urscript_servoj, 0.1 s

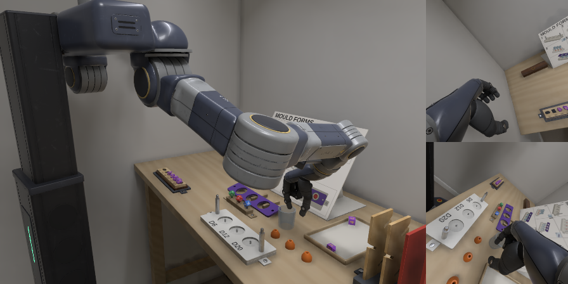R joints 92 73 -98 86 111 -77 -87, 359 -383 95, 0 1 -100, 24 97 1, 17, tips 15 25 124, 16 69 126, 7 44 74, -10 40 66, -22 39 60. L joints 95 104 -49 101 106 -90 15, 383 378 452, 0 -2 -100, -100 3 0, 54, tips 15 -12 124, 21 -81 126, 4 -82 125, -13 -82 122, -28 -84 109. Torso joints 629. Base. Camera -291 -759 469, 66 70 -26, 73 -69 -1
servoj([1.6138, 1.2669, -1.7111, 1.4987, 1.9343, -1.3451, -1.5250]) # right
rq_move(210) # right
set_thumb([0.015, 0.025, 0.124]) # right
set_index([0.016, 0.069, 0.126]) # right
set_middle([0.007, 0.044, 0.074]) # right
set_ring([-0.010, 0.040, 0.066]) # right
set_little([-0.022, 0.039, 0.060]) # right
servoj([1.6539, 1.8152, -0.8466, 1.7569, 1.8524, -1.5694, 0.2702]) # left
rq_move(111) # left
set_thumb([0.015, -0.012, 0.124]) # left
set_index([0.021, -0.081, 0.126]) # left
set_middle([0.004, -0.082, 0.125]) # left
set_ring([-0.013, -0.082, 0.122]) # left
set_little([-0.028, -0.084, 0.109]) # left
set_torso([0.629])
set_base([0.000, 0.000, 0.0000])

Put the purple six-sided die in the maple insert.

servoj([1.5803, 1.2776, -1.6582, 1.3118, 1.9573, -1.3269, -1.5039]) # right
set_index([0.015, 0.069, 0.126]) # right
set_ring([-0.010, 0.041, 0.065]) # right
set_little([-0.021, 0.039, 0.060]) # right
rq_move(110) # left
